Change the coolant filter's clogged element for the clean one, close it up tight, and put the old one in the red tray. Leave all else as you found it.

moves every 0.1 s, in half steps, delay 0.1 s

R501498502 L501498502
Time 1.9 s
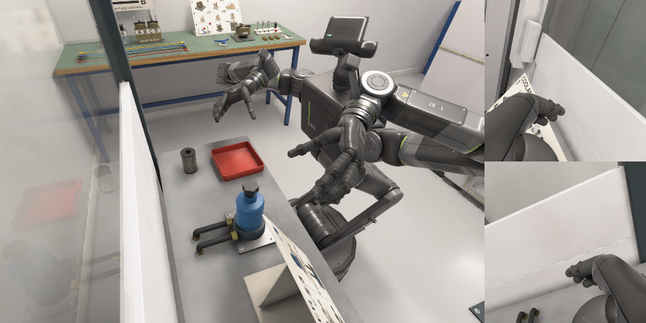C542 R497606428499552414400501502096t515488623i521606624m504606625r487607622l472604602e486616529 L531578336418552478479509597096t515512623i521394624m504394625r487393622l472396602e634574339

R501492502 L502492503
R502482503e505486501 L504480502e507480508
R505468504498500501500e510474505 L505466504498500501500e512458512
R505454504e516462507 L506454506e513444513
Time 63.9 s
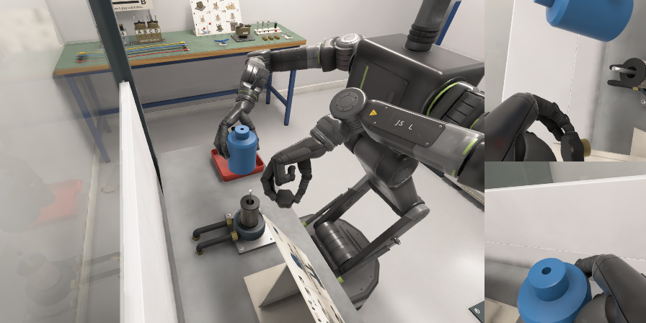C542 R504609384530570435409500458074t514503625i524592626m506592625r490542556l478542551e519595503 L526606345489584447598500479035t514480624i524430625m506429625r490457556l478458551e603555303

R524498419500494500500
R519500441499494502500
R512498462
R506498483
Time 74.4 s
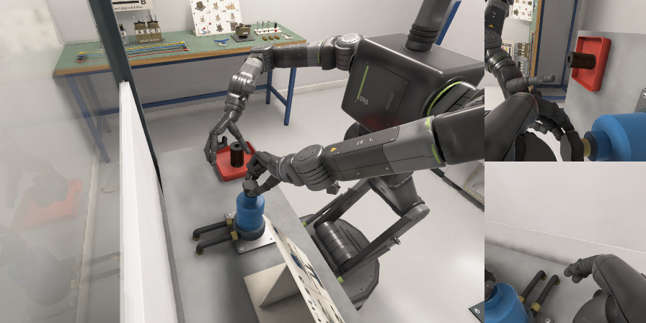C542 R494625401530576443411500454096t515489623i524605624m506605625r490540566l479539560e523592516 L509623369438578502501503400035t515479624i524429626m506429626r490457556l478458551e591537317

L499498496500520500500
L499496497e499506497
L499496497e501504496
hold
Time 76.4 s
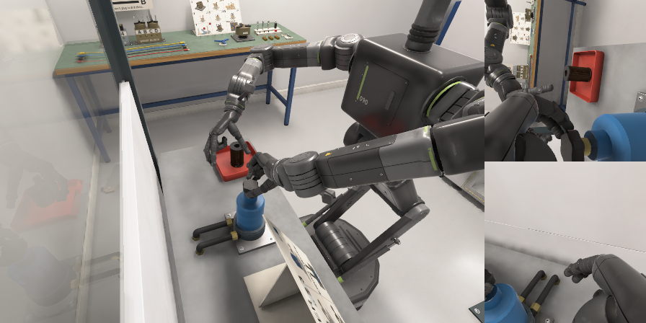C542 R493625401530576443411500454096t515489623i524605624m506605625r490540566l479539560e523592516 L509623369438578509489503401044t515483624i524424626m506424626r490457556l478458551e591540315

L504498501498488499500i499492499m500492499r500502506l500501504
L503496503498478499500t500504500r500501504l501503504
L503498505500470500500m500499500r500501506l501502505
L503498505501464498500r500501505
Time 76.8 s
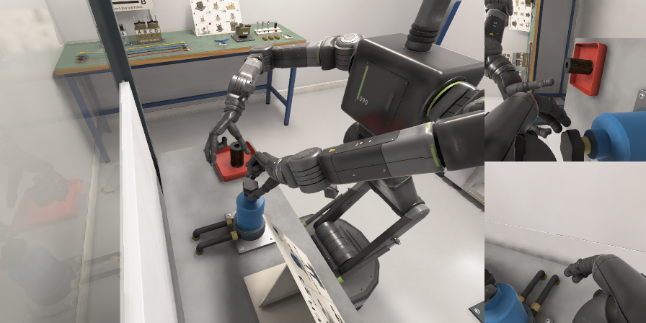C542 R494625401530576443411500454096t515489623i524605624m506605625r490540566l479539560e523592516 L509623369438579499505503400059t515490624i523416625m506416625r490459562l478461556e592538315

L501498504499462497500
L501498504499462497500l500500502
L501498504501462498500r500500501
L501498504500460500500
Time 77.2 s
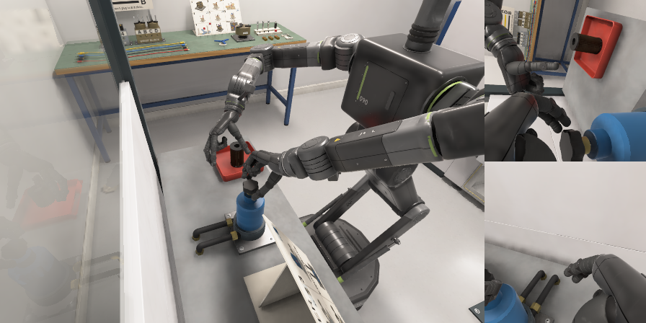C542 R493625401530576443411500454096t515489623i524605624m506605625r490540566l479539560e523592516 L509623369443580482533502405059t515490624i523416625m506416626r490460566l478461560e592536317

L501498504498460499500
L501498504499460497500e484500512
L499498504501462498500e481514507
L499500502501464498500e480522502
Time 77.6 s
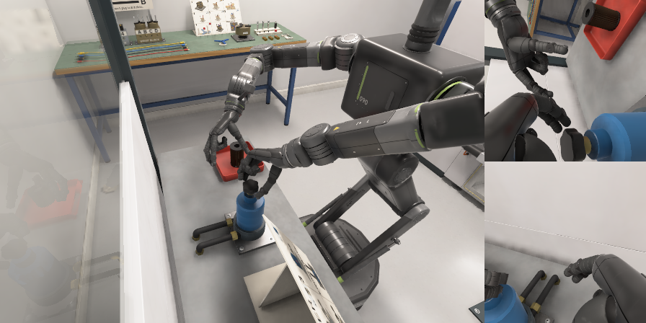C542 R493625401530576443411500454096t515489623i524605624m506605625r490540566l479539560e523592516 L509623369452581466558501419059t515490624i523416625m506416626r490460566l478461560e588537319

L499498502502466494500e483518501
L501498498511478485500e494512498
L499498496520492477500e507506492
L497494495526500473500e511500491
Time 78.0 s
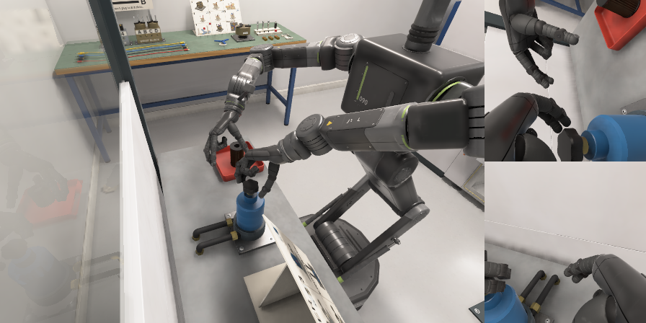C542 R493625401530576443411500454096t515489623i524605624m506605625r490540566l479539560e523592516 L509624369467588465571499430059t515490624i523416625m506416626r490460566l478461560e587540318

L497494497528502473500e507504490
L495494496529500474500e504526482
L496498494528500473500
L497498495528500473500
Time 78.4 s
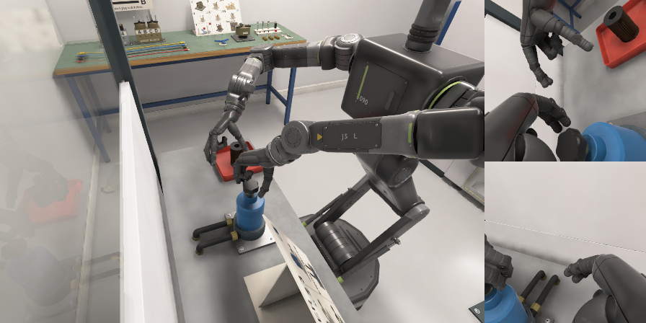C542 R493625401530576443411500454096t515489623i524605624m506605625r490540566l479539560e523592516 L508623369485598485571499429059t515490624i523416625m506416626r490460566l478461560e588544315

L499496497524500476500
L501498498519500481500
L503498499513500487500
hold
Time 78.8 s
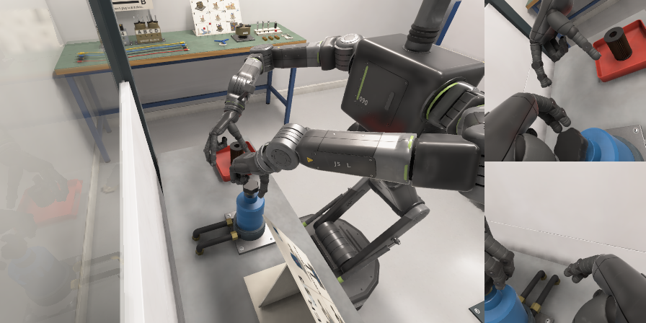C542 R493625401530576443411500454096t515489623i524605624m506605625r490540566l479539560e523592516 L508623369500600499571500429059t515490624i523416625m506416626r490460566l478461560e588553312

L502498501503500499500
hold
hold
hold
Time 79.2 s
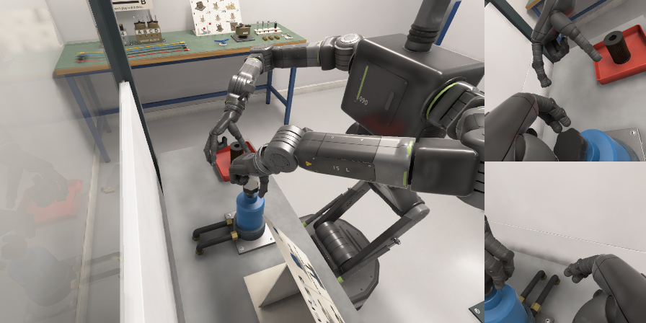C542 R493625401530576443411500454096t515489623i524605624m506605625r490540566l479539560e523592516 L508623369500600500571500429059t515490624i523416625m506416626r490460566l478461560e588553311

hold
hold
L503500503
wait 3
L493498510
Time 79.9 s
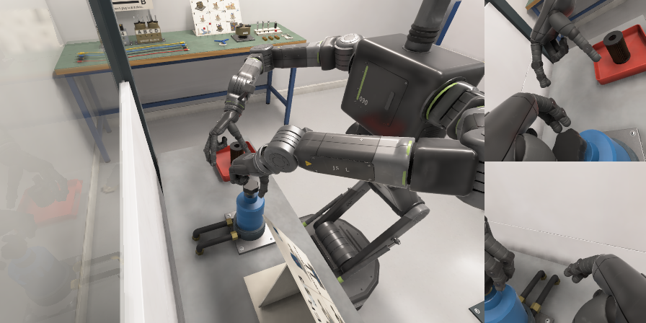C542 R493625401530576443411500454096t515489623i524605624m506605625r490540566l479539560e523592516 L508624369500600500571500429059t515490624i523416625m506416626r490460566l478461560e588553312

L480498517
L460498508499490502500
L445498495499480502500
L444498509500476500500t498494500e464482539
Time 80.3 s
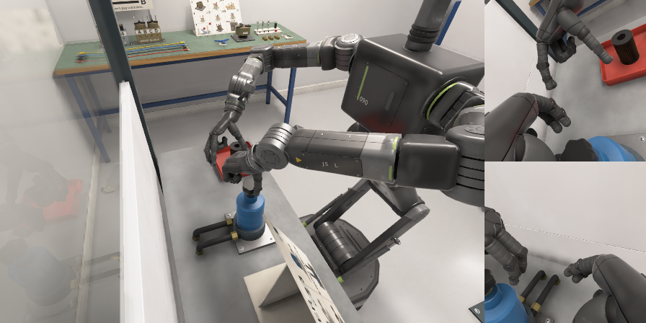C542 R494625401530576443411500454096t515489623i524605624m506605625r490540566l479539560e523592516 L501624370500600500576500434066t515497624i523416625m506416626r490460566l478461560e582554316

L457498535500476500500t499491500e461470548
L488496551499476502500t503490501
L521496551499474502500t507490501e493446535
L550498527500474500500t510496501e513454511
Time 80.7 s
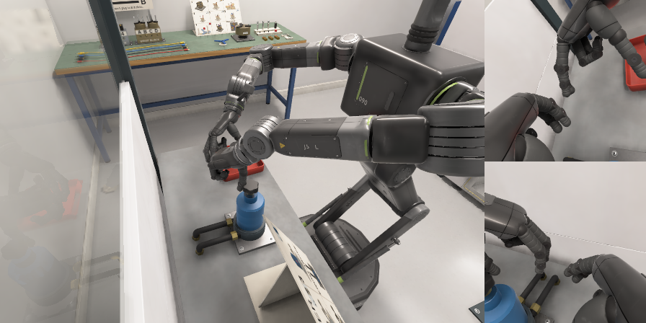C542 R493625401530576443411500454096t515489623i524605624m506605625r490540566l479539560e523592516 L496623378500600500586500448051t508482624i523416625m506416626r490460566l478461560e577545324

L561500492500474500500t510504501e530474484
L548502456502474501500t506509501e538502462
L521502433502474501500t501511500e534528452
L486502432500474500500t496511500e517532468
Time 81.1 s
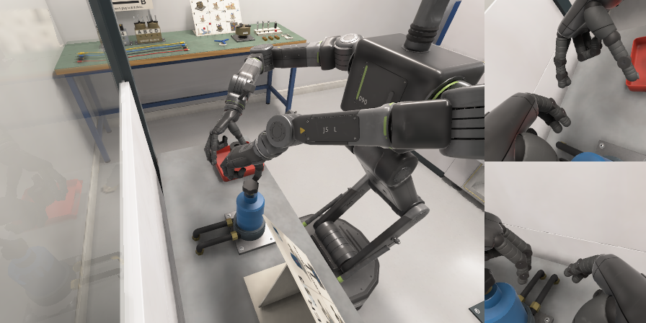C542 R494624401530576442411500454096t515489623i524605624m506605625r490540566l479539560e523592516 L505623373500600500594500465054t527485625i523416625m506416626r490460566l478461560e584544318

L457502444498474499500t490508500e494524494
L442500477499474502500t488499500
L444498511499476502500t491491500
L468496542499476502500t498489500
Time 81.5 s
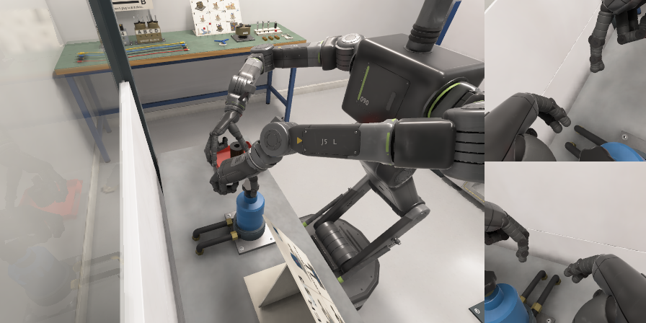C542 R494625400530576443411500454096t515489623i524605624m506605625r490540566l479539560e523592516 L495624366500600500599500483067t509498623i523416625m506416626r490460566l478461560e580547320

L499496554499474502500t504489500
L535496547500474500500t510493501
L560500522500474500500t512502501e509474505
L562502482500474500500t509511502e523480486
